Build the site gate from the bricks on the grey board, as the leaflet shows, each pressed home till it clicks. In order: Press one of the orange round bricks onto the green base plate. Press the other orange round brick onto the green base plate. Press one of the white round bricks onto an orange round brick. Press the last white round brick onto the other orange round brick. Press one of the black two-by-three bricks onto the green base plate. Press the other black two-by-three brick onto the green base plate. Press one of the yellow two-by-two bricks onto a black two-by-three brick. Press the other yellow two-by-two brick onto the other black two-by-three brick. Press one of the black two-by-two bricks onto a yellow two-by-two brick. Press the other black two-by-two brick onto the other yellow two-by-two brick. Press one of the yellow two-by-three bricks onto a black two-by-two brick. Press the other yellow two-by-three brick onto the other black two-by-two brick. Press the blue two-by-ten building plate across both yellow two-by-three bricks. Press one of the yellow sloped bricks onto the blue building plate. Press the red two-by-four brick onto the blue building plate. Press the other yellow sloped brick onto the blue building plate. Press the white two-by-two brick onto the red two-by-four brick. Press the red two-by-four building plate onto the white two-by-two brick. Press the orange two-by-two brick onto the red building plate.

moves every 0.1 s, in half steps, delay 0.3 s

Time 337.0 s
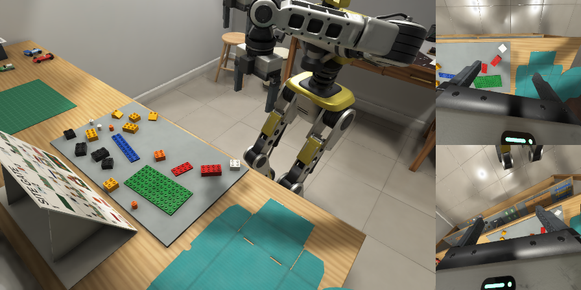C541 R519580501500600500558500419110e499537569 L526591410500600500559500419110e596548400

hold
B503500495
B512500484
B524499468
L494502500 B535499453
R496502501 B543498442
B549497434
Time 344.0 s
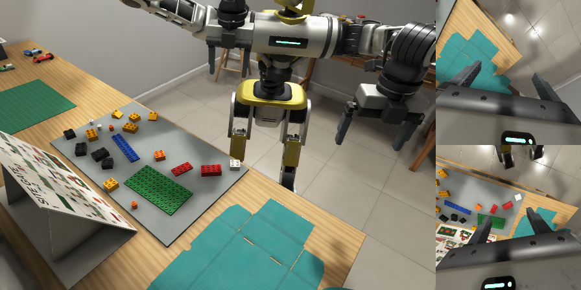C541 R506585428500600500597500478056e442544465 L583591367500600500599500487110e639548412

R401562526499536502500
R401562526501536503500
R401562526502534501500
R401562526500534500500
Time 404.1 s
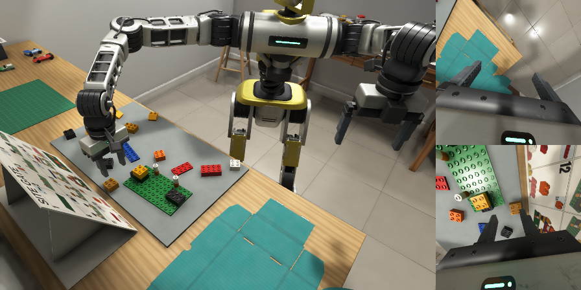C541 R427642390501600500436501423048e437573460 L583591367500600500599500487110e639548412

hold
hold
R500524500
R500546500e502510490
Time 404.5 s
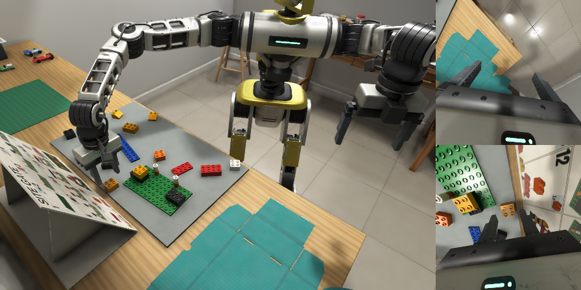C541 R426646390500600500436500423048e437574459 L583591367500600500599500487110e639548412

R500548500
R500534500
R500520500
R500506500
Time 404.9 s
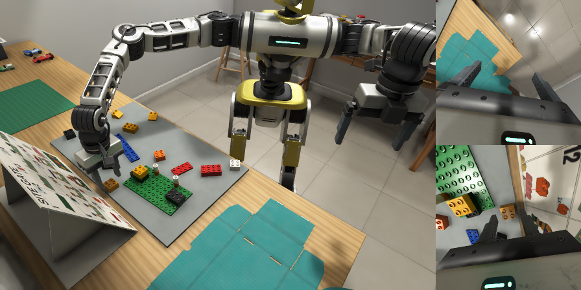C541 R426653390500600500436500423048e438576457 L583591367500600500599500487110e639548412

hold
hold
R500500500500500500460
R500500500500500500460
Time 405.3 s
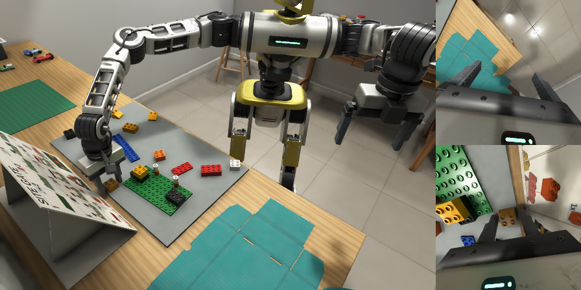C541 R426656390500600500436500423048e438577457 L583591367500600500599500487110e639548412

R500500500500500500469
hold
hold
hold
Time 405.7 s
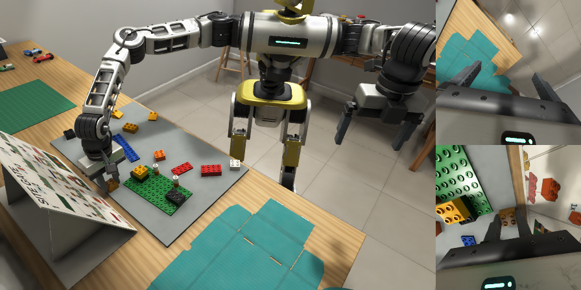C541 R426656390500600500436500423031e438577457 L583591367500600500599500487110e639548412

R503474499
R510446498
R536430492500498500500
R567432486502496501500
R592452480502494501500
R606474478500494500500
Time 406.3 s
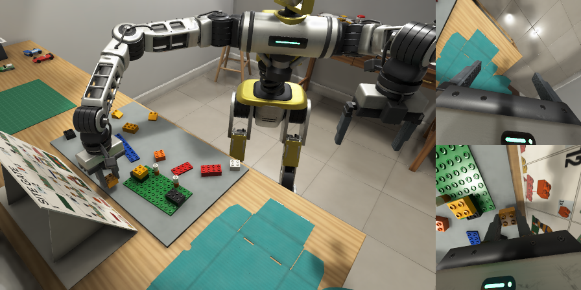C541 R429647389500600499436500423031e437573459 L583591368500600500599500487110e639548412

R613492478501496498500e521484468
R614502476501496498500
R611510477500494500500
R604518479500494500500
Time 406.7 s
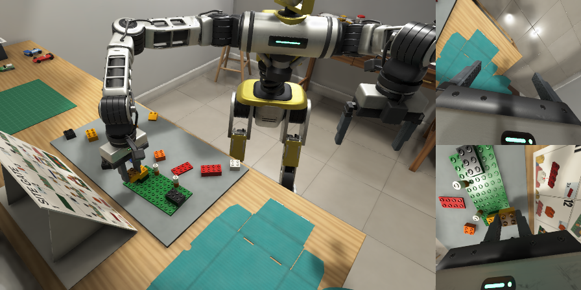C541 R451640384500600500439500421031e440569454 L583591367500600500599500487110e639548412

R570528485
R534534493
R510522498
R502508501498498499500
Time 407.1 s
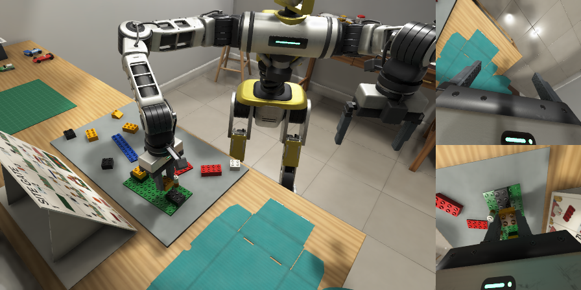C541 R472643379499600501442500419031e447570444 L583591367500600500599500487110e639548412

R500500500
hold
hold
hold
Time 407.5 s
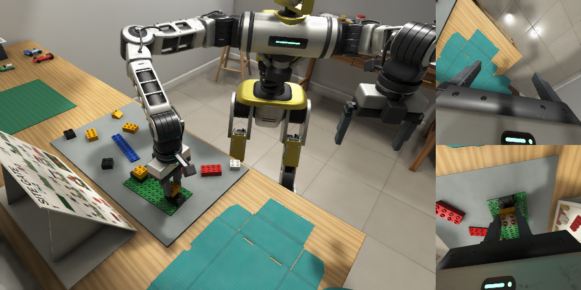C541 R473646379500600500443500418031e447571443 L583591367500600500599500487110e639548412

R500506500
R500512500
R500514500
R499514502
R501516503
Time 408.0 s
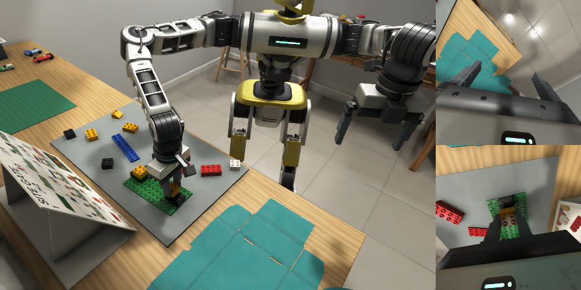C541 R473647379500600500443500418031e447571443 L583591367500600500599500487110e639548412

R501522503
R501526503
R501530503
R501532503
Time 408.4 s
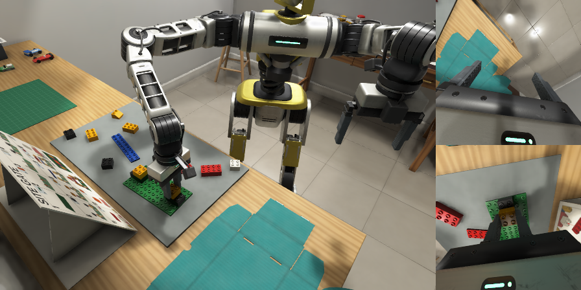C541 R473649379500600499442499418031e447572443 L583591368500600500599500487110e639548412

R501530503
R501520503503500499500
R501510503
R501508503
hold
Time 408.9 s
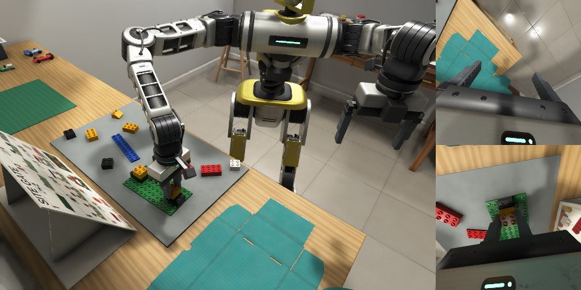C541 R473649379500600500442500418031e447572443 L583591368500600500599500487110e639548412

hold
hold
R500512500
R500520500
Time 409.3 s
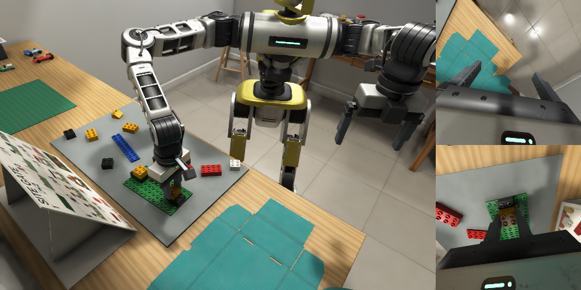C541 R473649379500600500442500418031e447573443 L583591367500600500599500487110e639548412

R500526500
R499532502
R499532502
R499530502
R499518502
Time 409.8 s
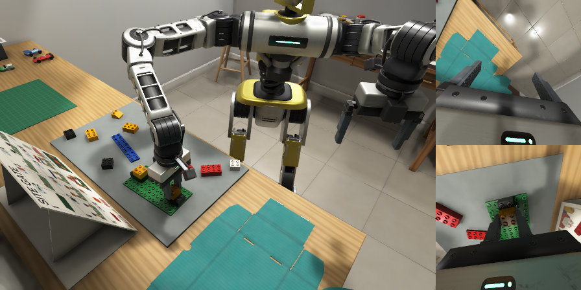C541 R473650379500600499442500418031e448573443 L583591368500600500599500487110e639548412

R499504502
R500502500
hold
hold
